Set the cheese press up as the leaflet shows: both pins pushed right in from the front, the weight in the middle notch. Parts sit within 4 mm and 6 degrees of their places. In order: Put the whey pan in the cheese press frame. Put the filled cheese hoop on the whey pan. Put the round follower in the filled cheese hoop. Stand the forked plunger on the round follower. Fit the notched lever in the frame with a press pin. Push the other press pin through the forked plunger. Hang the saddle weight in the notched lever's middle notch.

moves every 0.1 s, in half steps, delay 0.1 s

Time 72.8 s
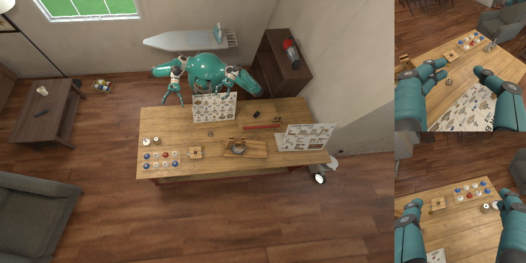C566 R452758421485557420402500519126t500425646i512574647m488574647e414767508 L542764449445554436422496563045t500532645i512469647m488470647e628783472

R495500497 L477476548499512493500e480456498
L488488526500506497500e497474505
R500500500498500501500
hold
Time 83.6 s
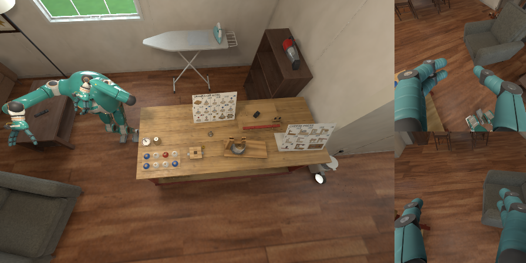C566 R216758343503557418400500497126t500425646i512574647m488574647e158766416 L289758405462557428412500547045t500532645i512469647m488470647e367773441

B517500500
B523500500
B528500500
B533500501
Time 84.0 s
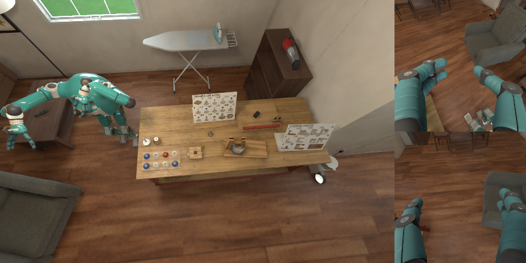C566 R216758335503557418400500497126t500425646i512574647m488574647e158766410 L289758397462557428412500547045t500532645i512469647m488470647e368774434

B538500501
B543500500
B547500500
B551500500
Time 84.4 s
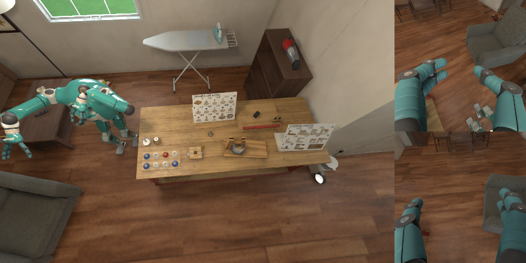C566 R217758318503557418400500496126t500425646i512574647m488574647e158766394 L290758381462557427412500547045t500532645i512469647m488470647e368773418

B555500500
B559500500
B562500500
B565500500
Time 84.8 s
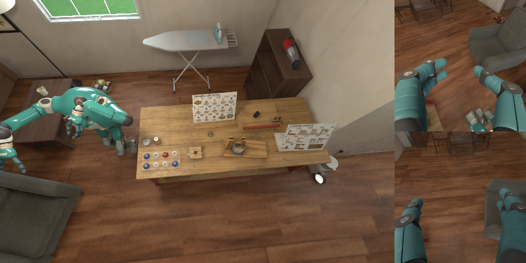C566 R218758294503557418400500496126t500425646i512574647m488574647e159766370 L291758356462557427412500547045t500532645i512469647m488470647e369773395

B568500500
B570500500
B572500501
B573500501
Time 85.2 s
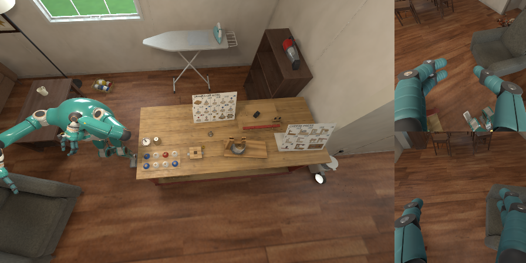C566 R219758264503557418400500496126t500425646i512574647m488574647e160766341 L292758326462557428412500547045t500532645i512469647m488470647e370773365

B574500500
B574500500
B574500500
B574500500
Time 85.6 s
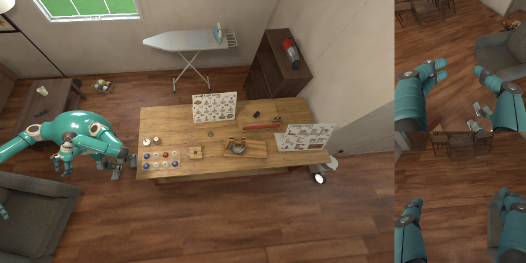C566 R220758231503557418400500496126t500425646i512574647m488574647e162766309 L293758294462557428411500547045t500532645i512469647m488470647e371773334

B574500500
B573500500
B571500500
B569500501
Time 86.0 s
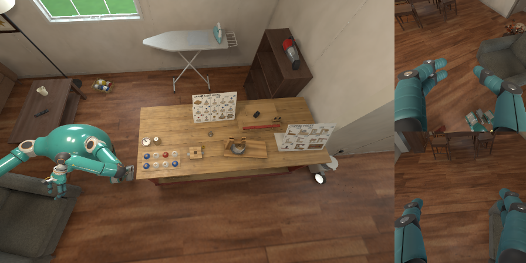C566 R221758200503557418400500496126t500425646i512574647m488574647e163766277 L294758262462557428411500547045t500532645i512469647m488470647e373773302

B566500501
B564500500
B561500500
B557500500
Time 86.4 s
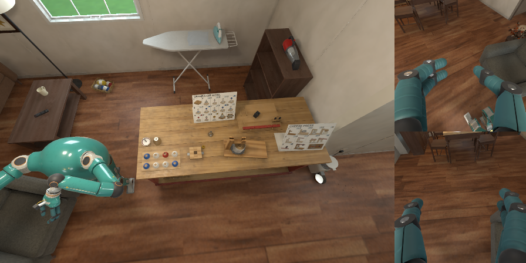C566 R223758171503557418400500496126t500425646i512574647m488574647e164766248 L296758234462557427411500546045t500532645i512469647m488470647e374773273

B553500500
B549500500
B545500500
B540500500
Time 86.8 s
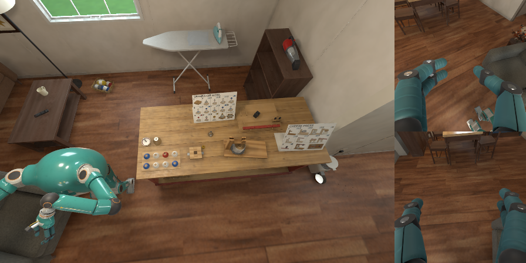C566 R224758148503557418400500496126t500425646i512574647m488574647e165766224 L296758211462557427411500546045t500532645i512469647m488470647e375773249

B535500500
B530500500
B525500500
B520500500
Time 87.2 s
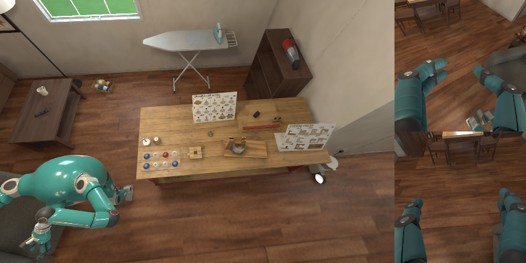C566 R224758134503557418400500496126t500425646i512574647m488574647e166766209 L297758197462557428411500546045t500532645i512469647m488470647e376773234

B514500500
B508500500
B503500501
B503500504
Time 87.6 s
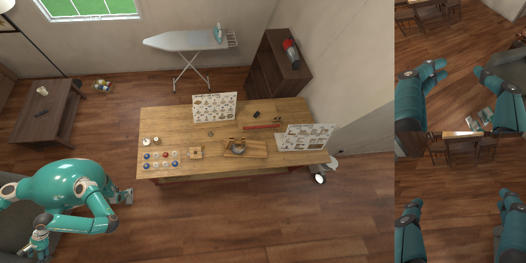C566 R225759128503557418400500496126t500425646i512574647m488574647e166766202 L297759191462557428411500546045t500532645i512469647m488470647e376774227

B506500510
B511500517
B516500524
B521501531
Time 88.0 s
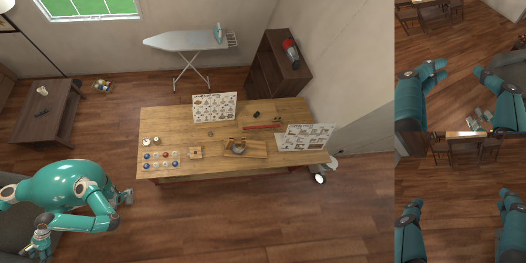C566 R230758125506557418400500492126t500425646i512574647m488574647e169766197 L301758190465557426410500543045t500532645i512469647m488470647e377773228

B524501538
B528501543
B531501549
B535502555
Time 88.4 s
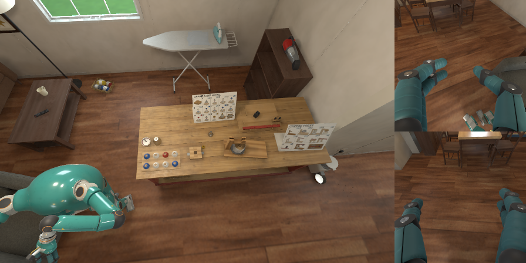C566 R247758114514557419402500482126t500425646i512574647m488574647e180766178 L311758186472557423406500534045t500532645i512469647m488470647e384774232

B538502560
B541502564
B544503568
B547503573
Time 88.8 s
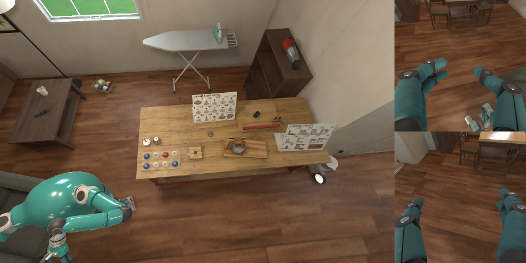C566 R280758099529557423406500465126t500425646i512574647m488574647e202766150 L329758181486557419401500517045t500532645i512469647m488470647e393774239

B549503577
B550504579
B551504581
B553504583
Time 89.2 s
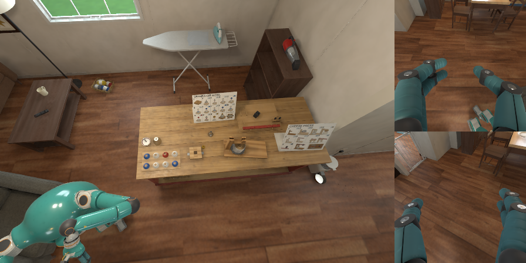C566 R324758088545557432416500445126t500425646i512574647m488574647e236766121 L354758179505557418400500494045t500532645i512469647m488470647e403774250

B554504584
B554504585
B554504585
B554505585
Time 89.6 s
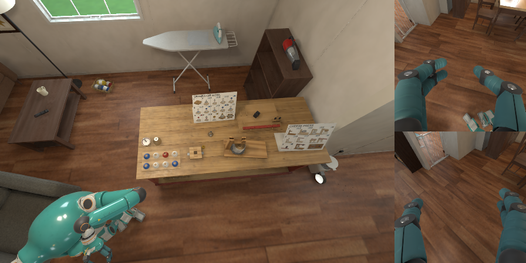C566 R381758089563557447435500424126t500425646i512574647m488574647e282766098 L384758185528557423406500466045t500532645i512469647m488470647e410774266

B553505583
B552504581
B550503579
B549503577
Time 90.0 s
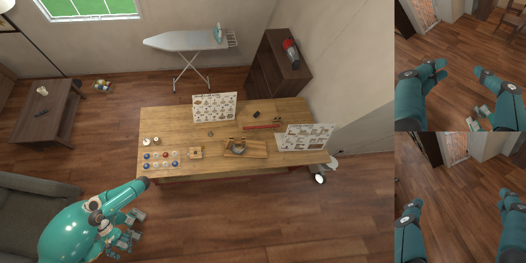C566 R424758102573557462454500411126t500425646i512574647m488574647e331766088 L406758196544557431416500446045t500532645i512469647m488470647e414774282

B547503573
B545503570
B541503565
B539502561
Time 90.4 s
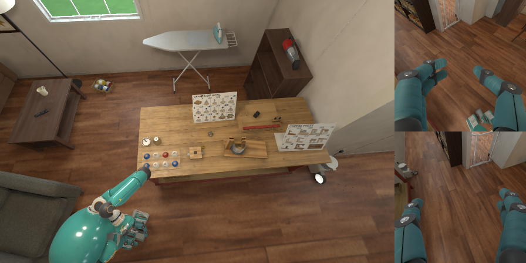C566 R464758123579557479474500403126t500425646i512574647m488574647e376766089 L425758211558557442430500429045t500532645i512469647m488470647e414774297

B535502556
B532501551
B528501544
B525501538
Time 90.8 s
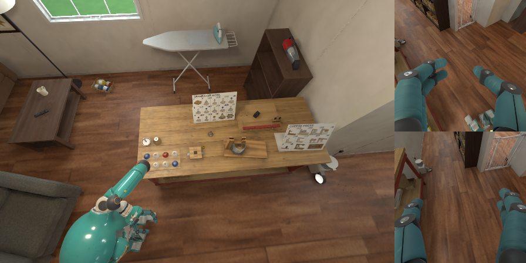C566 R490758146582557493491500400126t500425646i512574647m488574647e410766097 L436758226567557453443500418045t500532645i512469647m488470647e411774308

B521501532
B516500526
B512500519
B507500512
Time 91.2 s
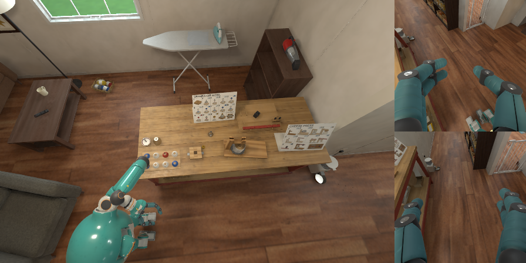C566 R504759162582557502502500400126t500425646i512574647m488574647e428766105 L443759236572557461452500412045t500532645i512469647m488470647e408774315

B503500505
hold
hold
hold
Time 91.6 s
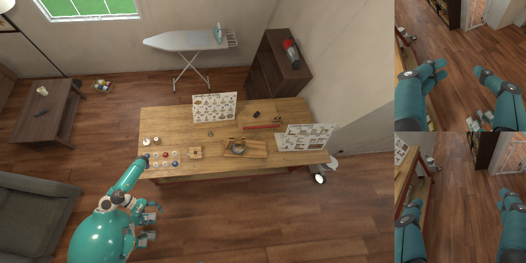C566 R506758164582557503504500400126t500425646i512574647m488574647e432766106 L443758237572557462453500412045t500532645i512469647m488470647e408774316

hold
hold
B503500500
B508500500
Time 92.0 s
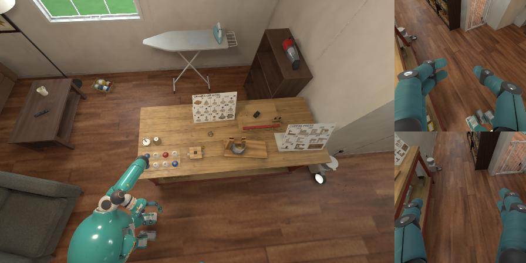C566 R506758164582557503504500400126t500425646i512574647m488574647e432766106 L443758237572557462453500412045t500532645i512469647m488470647e408774316

B514500500
B521500501
B527501501
B533501501
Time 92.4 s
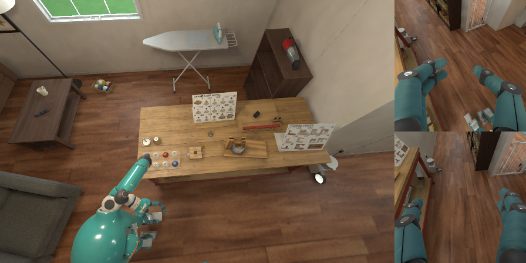C566 R511758165582557503504500400126t500425646i512574647m488574647e438766106 L448758237573557462453500412045t500532645i512469647m488470647e413774316

B539501501
B544500501
B549500501
B553501501
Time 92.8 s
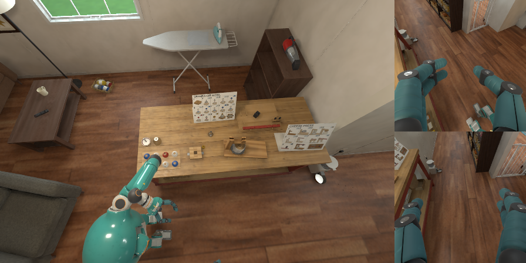C566 R527758166582557503504500400126t500425646i512574647m488574647e454766108 L464758239573557462454500411045t500532645i512469647m488470647e429773317

B557501502
B561501502
B565501502
B568501502
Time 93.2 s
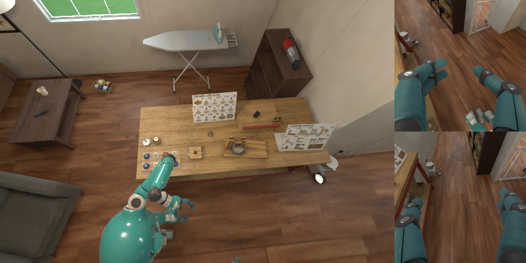C566 R555758169582557504505500400126t500425646i512574647m488574647e479766109 L492758241573557462454500411045t500532645i512469647m488470647e453773319

B570501502
B571501502
B573502502
B574502502
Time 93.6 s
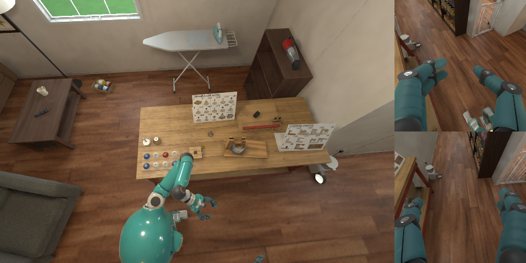C566 R583758171582557504505500400126t500425646i512574647m488574647e510766112 L519758243573557463455500411045t500532645i512469647m488470647e482773321

B574501501
B573501501
B572501502
B571501502
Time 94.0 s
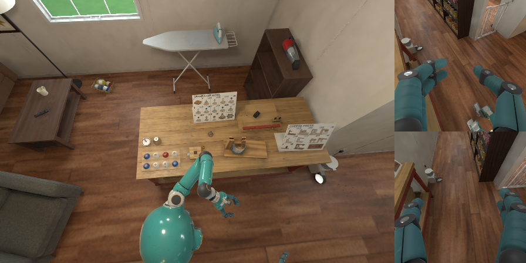C566 R619758174582557505506500400126t500425646i512574647m488574647e542766115 L555758246573557463455500411045t500532645i512469647m488470647e514774324

B569501502
B567501502
B563501502
B560501502
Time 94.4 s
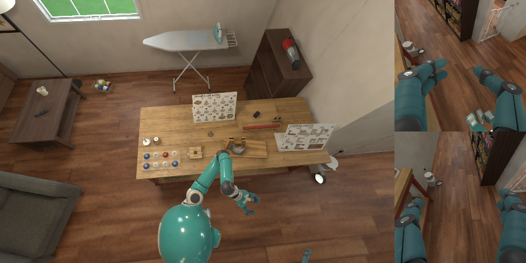C566 R649758178582557505506500400126t500425646i512574647m488574647e573766117 L584758249573557464456500410045t500532645i512469647m488470647e543773326

B556501501
B552501501
B547501501
B542501501
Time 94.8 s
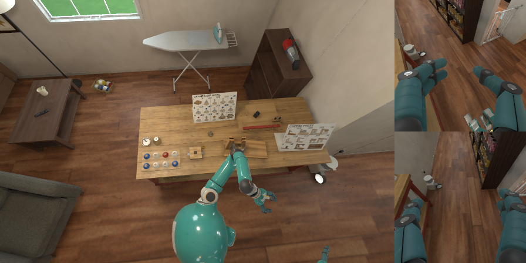C566 R670758180582557505507500400126t500425646i512574647m488574647e598766120 L605758251573557464456500410045t500532645i512469647m488470647e567773328

B537501501
B531500501
B525500501
B519500501
